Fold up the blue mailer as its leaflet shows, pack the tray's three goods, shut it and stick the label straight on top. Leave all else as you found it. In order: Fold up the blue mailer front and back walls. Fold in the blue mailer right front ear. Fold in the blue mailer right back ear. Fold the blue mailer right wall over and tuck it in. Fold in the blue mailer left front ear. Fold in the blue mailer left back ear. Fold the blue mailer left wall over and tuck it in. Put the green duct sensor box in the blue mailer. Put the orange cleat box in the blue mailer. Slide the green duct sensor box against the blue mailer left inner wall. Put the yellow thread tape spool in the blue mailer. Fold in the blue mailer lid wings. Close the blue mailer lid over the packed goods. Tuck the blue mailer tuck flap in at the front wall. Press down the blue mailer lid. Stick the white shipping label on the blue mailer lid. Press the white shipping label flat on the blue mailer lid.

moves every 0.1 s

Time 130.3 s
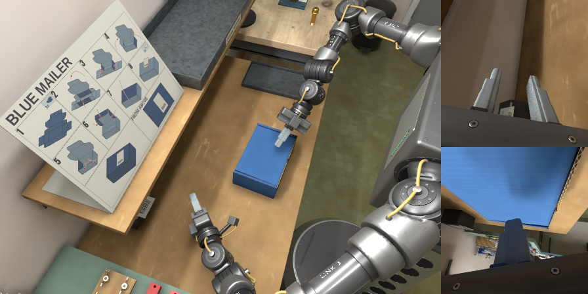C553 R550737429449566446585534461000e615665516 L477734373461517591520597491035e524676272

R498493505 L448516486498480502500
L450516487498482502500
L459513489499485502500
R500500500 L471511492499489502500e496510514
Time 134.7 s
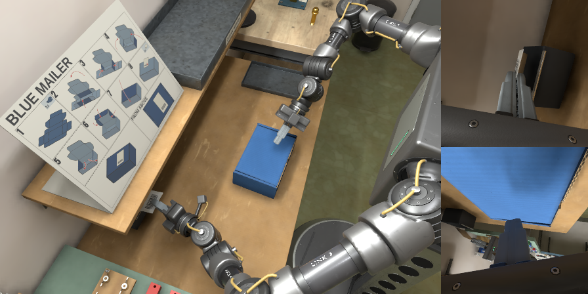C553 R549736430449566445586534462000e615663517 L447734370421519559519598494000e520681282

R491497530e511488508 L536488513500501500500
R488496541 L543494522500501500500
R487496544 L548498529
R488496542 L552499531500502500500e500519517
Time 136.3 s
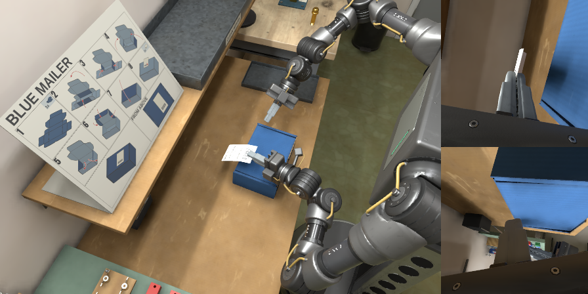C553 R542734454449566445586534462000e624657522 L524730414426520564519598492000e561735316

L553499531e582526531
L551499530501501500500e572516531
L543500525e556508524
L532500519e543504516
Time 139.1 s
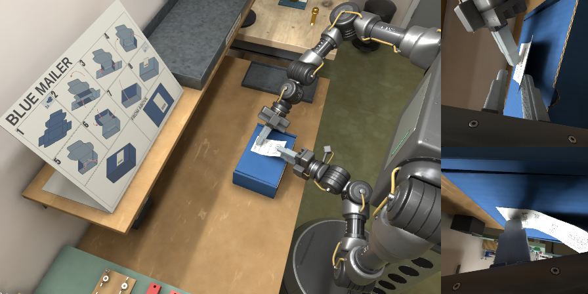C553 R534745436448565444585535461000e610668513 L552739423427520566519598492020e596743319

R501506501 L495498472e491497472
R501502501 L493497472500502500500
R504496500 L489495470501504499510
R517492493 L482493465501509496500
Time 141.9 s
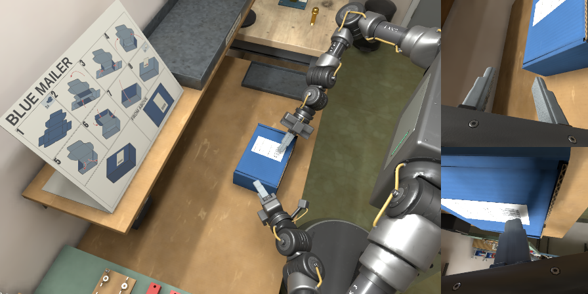C553 R554743428449566445586534462000e617669517 L530730381464525590531594487050e545694259

R508472529501500500521
R513477541e533470521 L501499500
R515481547500499500518
R515485550
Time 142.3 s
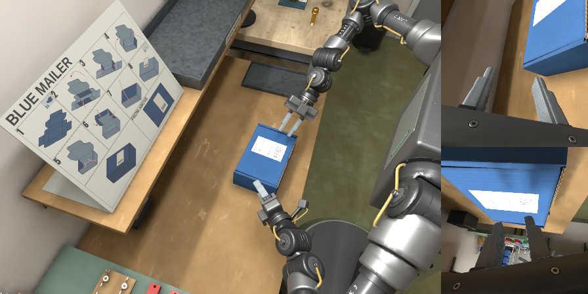C553 R557734440449566446586535462028e629659524 L530730381464525590531594487050e545694259

R514485549500500499512
R514485549
R514485547500500500505e539482509
R512488539
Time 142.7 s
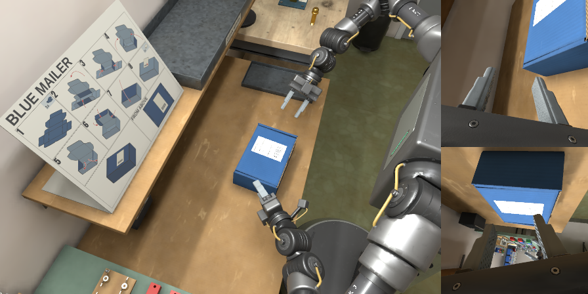C553 R563728459449567445586534462050e646652530 L530730381464525590531594487050e545694259

R508491528
R504496514
R501499505
hold
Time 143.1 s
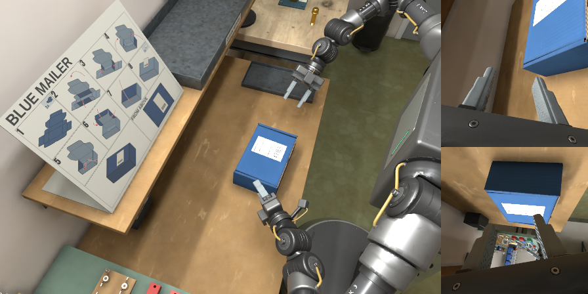C553 R566725469449566445586534462050e652649531 L530730381464525590531594486050e545694259

hold
hold
hold
hold
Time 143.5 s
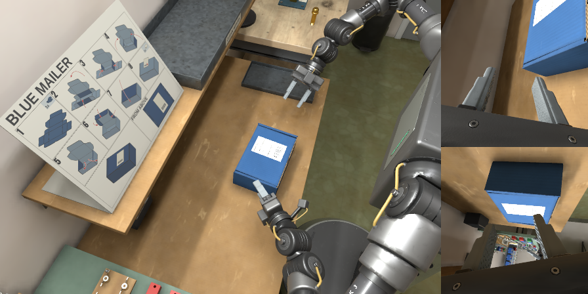C553 R566725469449566445586534462050e652649531 L530730381464525590531594487050e545694259

hold
hold
hold
hold
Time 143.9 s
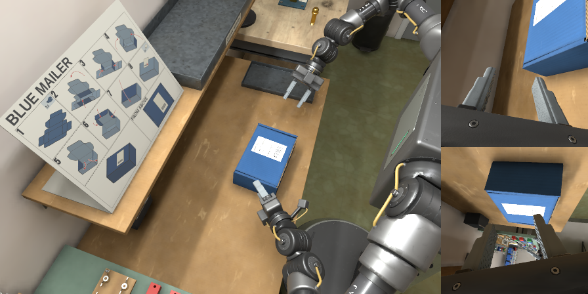C553 R566725469449566445586534462050e652649531 L530730381464525590531594487050e545694259

done
